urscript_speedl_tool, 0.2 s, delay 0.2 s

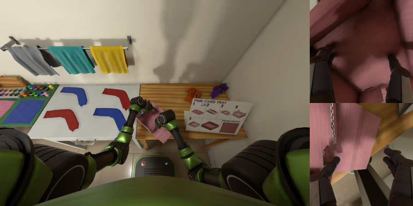R 79 807 267, 29 95 -13, 86 -32 -40, 105, tips 0 -61 146, 12 61 147, -12 61 147. L -63 854 426, -1 100 1, 98 1 18, 126, tips 0 75 145, 12 -74 147, -12 -74 147. Base. Head 0 57. Camera 870, 0 84 54, 100 0 0

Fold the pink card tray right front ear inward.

speedl(in_tool([-0.014, -0.080, -0.024, -0.01, -0.01, 0.03]), a=5) # right
rq_move(40) # right
set_thumb([0.000, 0.000, 0.000]) # right
set_index([0.000, 0.000, 0.000]) # right
set_middle([0.000, 0.000, 0.000]) # right
speedl(in_tool([0.000, 0.000, 0.000, 0.00, 0.00, 0.00]), a=5) # left
rq_move(18) # left
set_thumb([0.000, 0.000, 0.000]) # left
set_index([0.000, 0.000, 0.000]) # left
set_middle([0.000, 0.000, 0.000]) # left
set_base([0.000, 0.000, 0.00])
set_head([0.00, 0.00])
